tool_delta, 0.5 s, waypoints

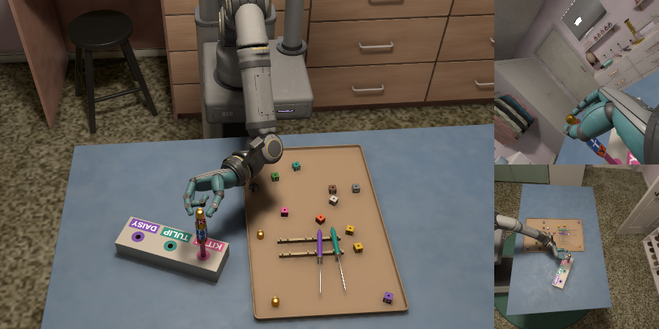R -85 838 700, -9 2 -100, -100 0 9, 11, tips 12 23 104, 13 57 105, 6 36 59. Base. Camera 1852, 0 71 70, 100 0 0

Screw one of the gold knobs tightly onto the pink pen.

R499501499546500499501t500500500i500500500m500500503 B500500500
